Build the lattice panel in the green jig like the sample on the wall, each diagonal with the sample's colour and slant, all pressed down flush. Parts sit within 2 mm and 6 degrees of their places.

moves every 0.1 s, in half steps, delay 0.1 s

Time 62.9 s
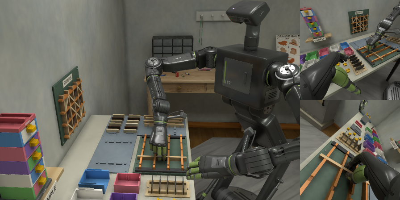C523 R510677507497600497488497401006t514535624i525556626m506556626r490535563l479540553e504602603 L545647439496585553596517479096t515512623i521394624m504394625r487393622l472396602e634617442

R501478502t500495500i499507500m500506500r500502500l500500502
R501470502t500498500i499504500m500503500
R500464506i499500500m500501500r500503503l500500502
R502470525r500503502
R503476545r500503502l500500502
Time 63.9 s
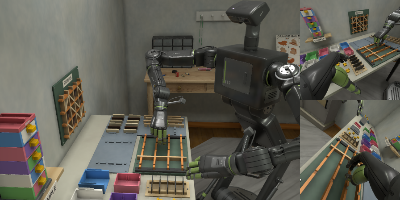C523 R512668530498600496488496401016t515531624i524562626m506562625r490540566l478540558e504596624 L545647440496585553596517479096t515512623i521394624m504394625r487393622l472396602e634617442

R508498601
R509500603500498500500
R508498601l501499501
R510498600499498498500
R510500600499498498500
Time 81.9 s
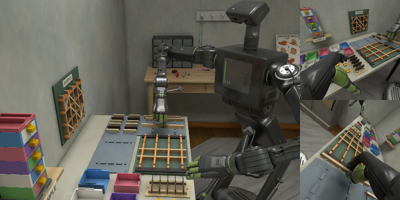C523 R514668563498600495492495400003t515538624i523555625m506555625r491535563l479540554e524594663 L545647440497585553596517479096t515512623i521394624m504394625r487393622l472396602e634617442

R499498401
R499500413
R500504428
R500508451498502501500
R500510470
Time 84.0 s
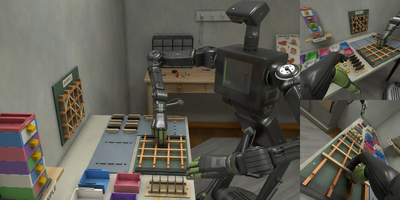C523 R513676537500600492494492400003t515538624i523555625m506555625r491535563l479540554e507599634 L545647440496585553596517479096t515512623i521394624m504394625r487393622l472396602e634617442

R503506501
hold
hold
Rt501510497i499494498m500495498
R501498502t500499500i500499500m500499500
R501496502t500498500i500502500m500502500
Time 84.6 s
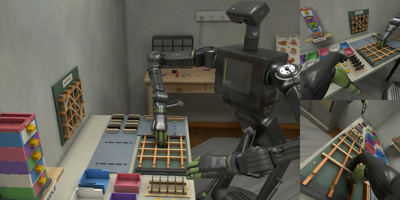C523 R513677537500600492494492401003t515538624i523555625m506555625r491535563l479540554e507600634 L545647440496585553596517479096t515512623i521394624m504394625r487393622l472396602e634617442

R501494502t500496500i500504500m500504500
R501488502i500504500m500505500
R501480502i500503500m500503500
R501470502i500503500m500502500r500502502l500500502
R501464504t500499500m500502500r500503502l500500503
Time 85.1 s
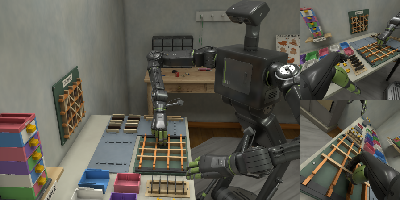C523 R513676537500600492494492400012t515533624i523560626m506560625r491535563l479540554e507599635 L545647440496585553596517479096t515512623i521394624m504394625r487393622l472396602e634617442

R503468520i501501500r500503500l500500503
R503478544498500501500r500502500l499500503
R504488571494500500500r500502500l500500502
R504494590492502501500r499502502l500499502
R505498596494502500500
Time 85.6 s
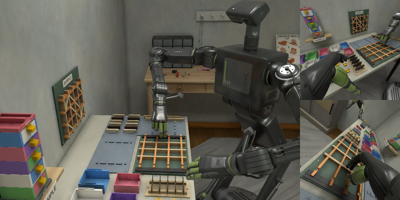C523 R513668546500600490494490401015t515532624i524562626m506562625r491539564l478540558e512596645 L545647439496585553596517479096t515512623i521394624m504394625r487393622l472396602e634617442

R505500596496500499500
R505498596494500500500
R505500596494500502500
R506500595494500502500
R506498594494500500500
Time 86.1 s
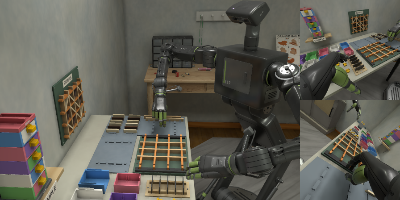C523 R514668572499599484492484402015t515532624i524562626m506562625r490540566l479539559e531595670 L545647440496585553596517479096t515512623i521394624m504394625r487393622l472396602e634617443

R505498596494500500500e597502557
R503500597494500502500e598508548
R504504594494500502500e596518538
R505508592494500500500
R506512583494500500500
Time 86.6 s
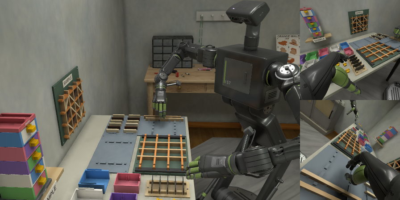C523 R515669598497598478491478403015t515532624i524562626m506562625r490540566l479539559e558596685 L545647440496585553596517479096t515512623i521394624m504394625r487393622l472396602e634617443

R503514569496500501500
R502516548498500501500
R502514529
R503508514500500500500
hold
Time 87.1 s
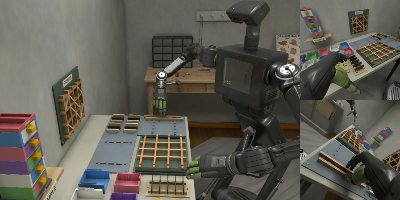C523 R515673614497597474491474404015t515532624i524562626m506562625r490540566l479539559e572601688 L545647440496585553596517479096t515512623i521394624m504394625r487393622l472396602e634617443

hold
R500498500
R500500500
R500508500
R500516500
R500518500
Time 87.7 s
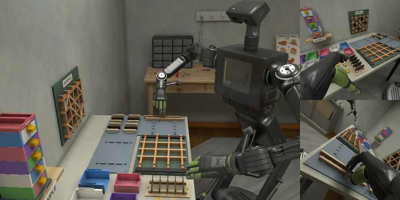C523 R515674614496597474491474404015t515532624i524562626m506562625r490540566l479539559e571601688 L545647440496585553596517479096t515512623i521394624m504394625r487393622l472396602e634617443

R500518500
R500514500
R500506500
R502500499
hold
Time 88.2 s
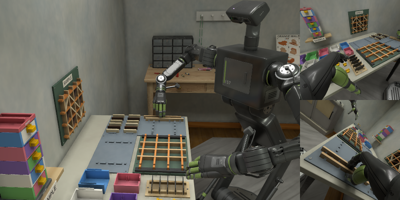C523 R515678614496597474491474404015t515532624i524562626m506562625r490540566l479539559e569602687 L545647440496585553596517479096t515512623i521394624m504394625r487393622l472396602e634617443

hold
hold
Rt500504500i500494500m501495500
hold
Ri500494500m500495500
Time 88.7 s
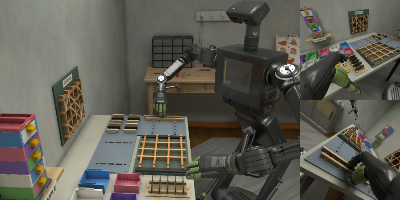C523 R515678614496597474491474404010t515534624i524559626m506560625r490540566l479539559e570602687 L545647440496585553596517479096t515512623i521394624m504394625r487393622l472396602e634617443

Rt500503501i500494500m500495500
Rt500499500i500499499m500495500
Rt500501500i499497499m500499500
Rt501511497i498494498m499497498r500501499
Rt502520493i498491497m499494496r500500497l501501498
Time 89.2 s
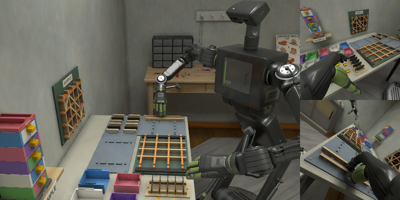C523 R515678614496597474491474404006t515534625i524555626m507555626r490540566l479539559e570602687 L545647440496585553596517479096t515512623i521394624m504394625r487393622l472396602e634617443

Rt503524490i498488495m499490494
Rr500500497l501501497
Ri497487495m499489495r500500497
Rr500500497l500500498
Rr500500497l500500498
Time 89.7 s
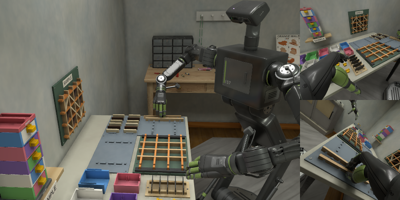C523 R515678614496597474491474404002t515537624i525554626m506555625r490540562l479540556e570602687 L545647440496585553596517479096t515512623i521394624m504394625r487393622l472396602e634617443

Rm500489494r500497500
hold
hold
Rr500498502
hold
Rr500498502
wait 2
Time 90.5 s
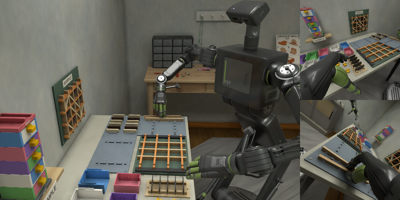C523 R515678614496597474491474404002t515537624i525553626m507555625r490535564l479540554e570602687 L545647440496585553596517479096t515512623i521394624m504394625r487393622l472396602e634617443

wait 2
R500490500
R500480500
R503468501
R503462497
R501462478502500499500
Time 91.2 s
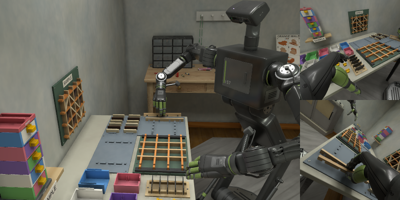C523 R515674614496597474491474404002t514537624i525553626m507555625r490535564l479540554e571601688 L545647440496585553596517479096t515512623i521394624m504394625r487393622l472396602e634617443

R498468454504500501500
R497480425506500500500
R498490405506500500500
R497496397508502499500
R498498394508502499500
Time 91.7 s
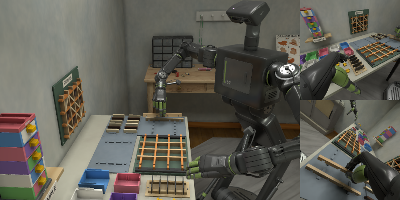C523 R514668597497598480491479403002t514537624i525553626m507555625r490535564l479540554e559596686 L545647440496585553596517479096t515512623i521394624m504394625r487393622l472396602e634617443

R500498394506502500500
R500496394506502500500
R498496394506502498500
R498496399506504500500e406502415
R498500411506504500500
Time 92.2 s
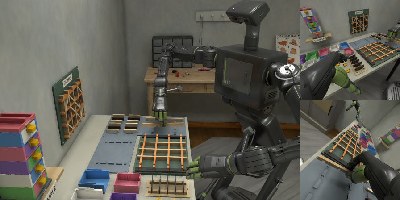C523 R514668568498599486490486401002t514537624i525553626m507555625r490535564l479540554e530595669 L545647440497585553596517479096t515512623i521394624m504394625r487393622l472396602e634617442

R498500424504502501500
R500508447
R502510470502502499500
R500506489
R501500497
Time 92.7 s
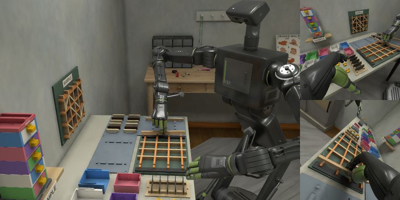C523 R514670552499600490488490401002t514537624i525553626m507555625r490535564l479540554e515597652 L545647440496585553596517479096t515512623i521394624m504394625r487393622l472396602e634617442

hold
hold
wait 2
R501498504
R499498504
hold
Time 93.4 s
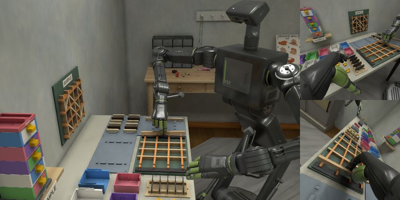C523 R513670552499600490488490401002t514537624i525553626m507555625r490535564l479540554e515597651 L545647440496585553596517479096t515512623i521394624m504394625r487393622l472396602e634617442

hold
hold
R503502501501502502500
R503506501503504501500
R502508499502508499500
R502508499500508500500
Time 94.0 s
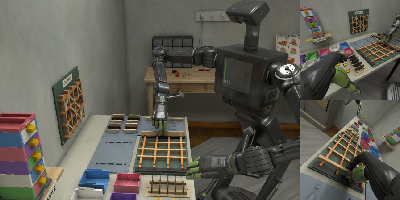C523 R513671552498600491487491401002t514537624i525553626m507555625r490535564l479540554e515598651 L545647440496585553596517479096t515512623i521394624m504394625r487393622l472396602e634617443

R504510499
R503510501
R501508502
R501508502
R502508499
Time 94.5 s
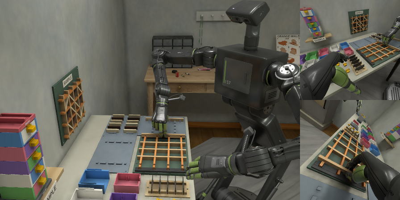C523 R513674552498600491483491402002t514537624i525553626m507555625r490535564l479540554e515600651 L545647440496585553596517479096t515512623i521394624m504394625r487393622l472396602e634617443

R502508499
R501506502
R501506502
hold
R501498502
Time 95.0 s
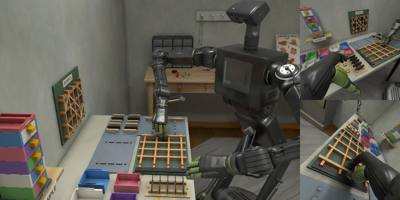C523 R513676552498600491483491402002t514537624i525553626m507555625r490535564l479540554e515601650 L545647440496585553596517479096t515512623i521394624m504394625r487393622l472396602e634617443

hold
hold
hold
hold
hold
Rt503518493i497490496m499491495
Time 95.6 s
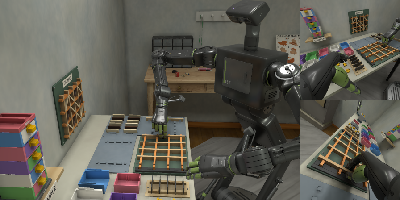C523 R513676552498600491483491402002t514537624i525553626m507555625r490535564l479540554e515601650 L545647440496585553596517479096t515512623i521394624m504394625r487393622l472396602e634617443

R501496502t501507498i499496499m500497499
Rt500499500i500501500m500501500
R503492501t500497500i500503500m500503500
R503486501t500496500i501507501m500505500
R501478502t500495500i501509500m499506500r500502500l500500502
R500472500t500498500i499506499r500503502l500500503
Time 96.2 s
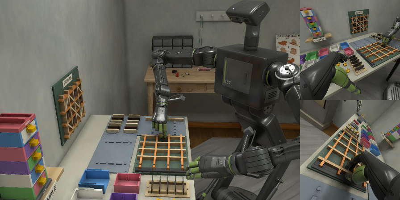C523 R513674552498600491483491402012t514533624i526559627m507559625r490535564l479540554e515600651 L545647440496585553596517479096t515512623i521394624m504394625r487393622l472396602e634617443

R501468504i498502499m499502500r500503501
R503474520502500499500
R504486541r500502500l500500502
R509496567502498499500
R509498586500496500500r500501501
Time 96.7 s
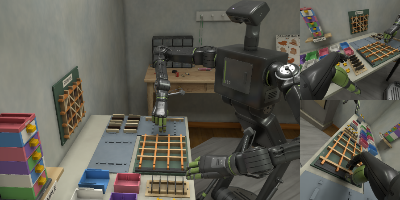C523 R514668556498600492483492402016t515531624i524562626m506562626r490538565l479540557e518597656 L545647440496585553596517479096t515512623i521394624m504394625r487393622l472396602e634617442

R509498592500494500500r500501501l500499501
R509498592502496499500
R508498593503496501500
R508500593503496501500
R509502592502494499500
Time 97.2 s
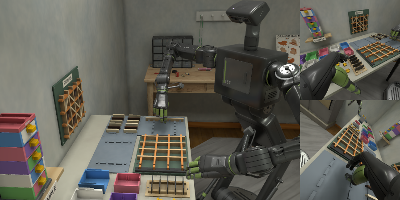C523 R516668580498600493487493401016t515531624i524562626m506562626r490540566l479539559e538594675 L545647440496585553596517479096t515512623i521394624m504394625r487393622l472396602e634617443

R509504590502494499500e584496540
R507510580502496499500e570502528
R506514566502496499500e554502521
R506514547
R504514530
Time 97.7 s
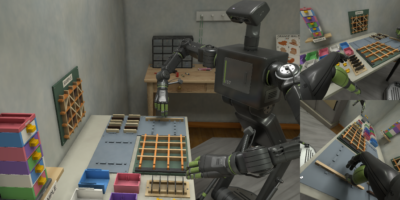C523 R518671604498600494491494401016t515531624i524562626m506562626r490540566l479539559e558593685 L545647440496585553596517479096t515512623i521394624m504394625r487393622l472396602e634617443

R501508515
hold
hold
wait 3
R502498499
hold
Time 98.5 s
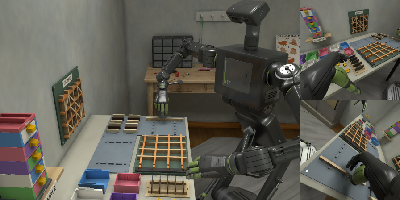C523 R518673607498600495491494401016t515531624i524562626m506563626r490540566l479539559e561593686 L545647440496585553596517479096t515512623i521394624m504394625r487393622l472396602e634617443

hold
R502508499
R504516499501498502500
R504520499
R503518501
R501514502
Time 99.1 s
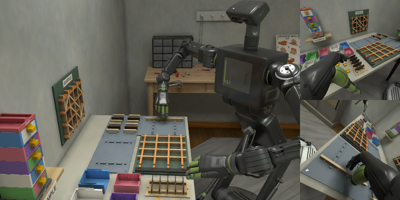C523 R518675606498600495492495400016t515531624i524562626m506563626r490540566l479539559e558593685 L545647440496585553596517479096t515512623i521394624m504394625r487393622l472396602e634617443

R500508500
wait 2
R503498501
hold
Rt500504500i500494500m500494500
hold
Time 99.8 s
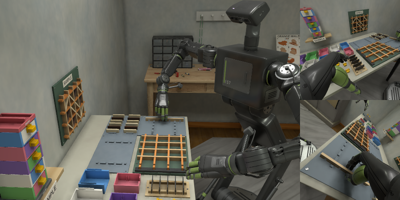C523 R518678606498600495492495400016t515531624i524562626m506563626r490540566l479539559e557593685 L545647440496585553596517479096t515512623i521394624m504394625r487393622l472396602e634617443

Rt500504501i500494500m500494500
Rt500504500i500494499m500494499
Rt500505500i500494500m500494500
Rt501506498i499497499m500498499
Rt502515494i498494497m499495496r500501498l500500498
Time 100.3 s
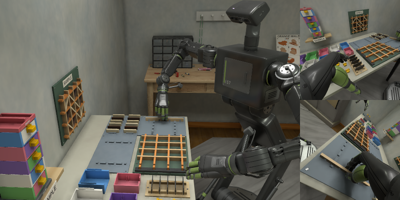C523 R518678606498600495492495400005t515535625i524555626m506555626r490540566l479539559e557593685 L545647440496585553596517479096t515512623i521394624m504394625r487393622l472396602e634617443

Rt503523490i497491495m499491494r500500497l501500497
Rt503523490i497489495m499490494r500500497
Rt503521491m499489494r500500497l501501497
Rt503521492i498488495r500500497
Rr500500497l500500498
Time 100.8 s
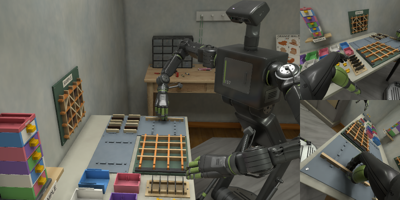C523 R518678607498600495492495400003t515538624i523555625m506555625r490540562l479539556e557593685 L545647440496585553596517479096t515512623i521394624m504394625r487393622l472396602e634617443

Rt503521492r500500497l500500498
Rr500497500
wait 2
Rr500498502
Rr500498502
Rr500498502
hold
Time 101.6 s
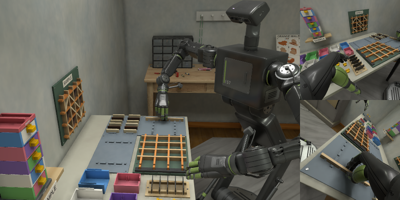C523 R518678606498600495492495400003t515537624i524555625m505555625r491535562l479540553e557593685 L545647440496585553596517479096t515512623i521394624m504394625r487393622l472396602e634617443

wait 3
R503490501
R503480501
R502468499
R501460496
R499462479
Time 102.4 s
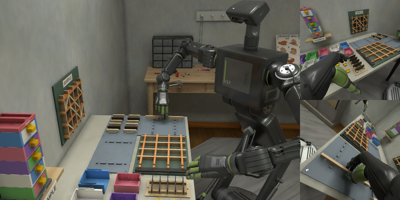C523 R518674607498600495492495400003t515537624i524555625m505555625r491535563l479540553e559593686 L545647440496585553596517479096t515512623i521394624m504394625r487393622l472396602e634617443

R497470456
R496480429
R493490409
R494496400
R494498400
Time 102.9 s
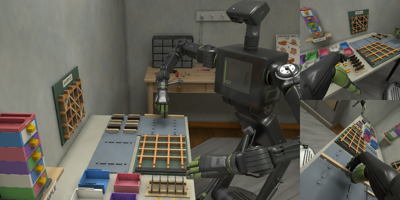C523 R517668592498600495492495400003t515537624i524555625m505555625r491535563l479540553e548593681 L545647440496585553596517479096t515512623i521394624m504394625r487393622l472396602e634617443

R495498402
R495498402
R495498402e416506413
R494498400e422502407
R492496401
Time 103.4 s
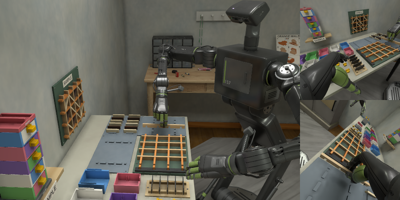C523 R515668565498600495492495400003t515537624i524555625m505555625r491535563l479540553e523595662 L545647440497585553596517479096t515512623i521394624m504394625r487393622l472396602e634617443

R493498403
R495498402
R495498404
R495498404
R493498403e475502399
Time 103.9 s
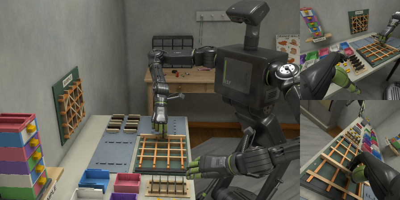C523 R513668537498600495492495400003t515537624i524555625m505555625r491535563l479540553e508598636 L545647440496585553596517479096t515512623i521394624m504394625r487393622l472396602e634617443

R493498403e482500400
R493496403
R493498403
R494498405498498501500
R496498417
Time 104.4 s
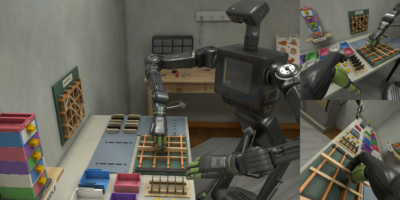C523 R510668509499600495492495400003t515537624i524555625m505555625r491535563l479540553e503599609 L545647439496585553596517479096t515512623i521394624m504394625r487393622l472396602e634617442

R495498432
R496504453
R498510471
hold
R500502500
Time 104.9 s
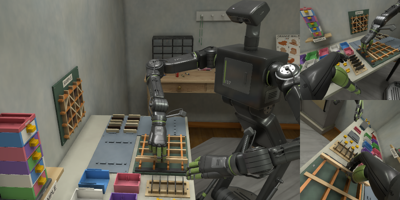C523 R509669492499600495493495400003t515537624i524555625m505555625r491535563l479540553e506602592 L545647439496585553596517479096t515512623i521394624m504394625r487393622l472396602e634617442

hold
hold
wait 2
R501496504
R500496506
hold
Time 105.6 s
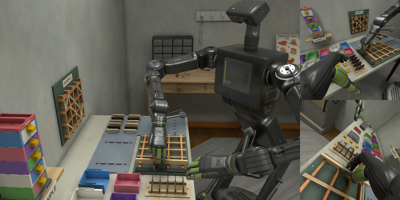C523 R509670492499600494493494400003t515537624i524555625m505555625r491535563l479540553e506602592 L545647439496585553596517479096t515512623i521394624m504394625r487393622l472396602e634617442

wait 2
R501500502
R501506502
R501510502499500498500
R501510504
R501508504
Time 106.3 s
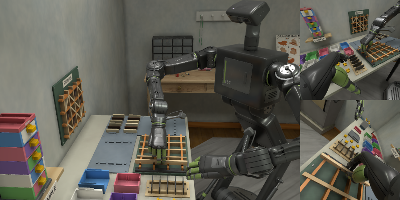C523 R509671492499600494493494400003t515537624i524555625m505555625r491535563l479540553e506603592 L545647439496585553596517479096t515512623i521394624m504394625r487393622l472396602e634617442

R501508502e502502493
R501508502e502500493
R501506502
R501508504
R501510504
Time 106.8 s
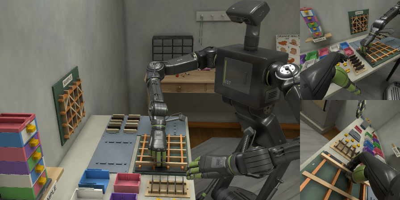C523 R509674492499600494493494400003t515537624i524555625m505555625r491535563l479540553e506604592 L545647439496585553596517479096t515512623i521394624m504394625r487393622l472396602e634617442

R501508504
R501508502
hold
Ri499493498r500500501
hold
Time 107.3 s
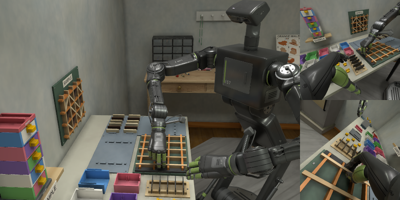C523 R509676492499600494493494400003t514537624i524554625m505555625r491535563l479540553e506605591 L545647440496585553596517479096t515512623i521394624m504394625r487393622l472396602e634617443

hold
Rt502512496i499496498m500494497
R501502504t500501500i499500500m500499500
R501500504t500498500i500502500m500502500r500500499
R501496504t500497500i500504500m500504500
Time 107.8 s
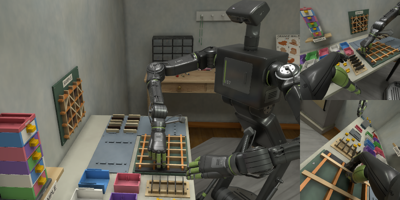C523 R509676492500600494493494400004t515536624i524555625m505555625r491535563l479540553e506605591 L545647439496585553596517479096t515512623i521394624m504394625r487393622l472396602e634617443

R501490504t500496500i500508500m500506500r500501500l500500501
R501480502t500496500i500507500m501505500r500503502l500499504
R501468502t501498500i500504500
R500464506r500502501l500499503
R491470522i500499500r500502500l500500502
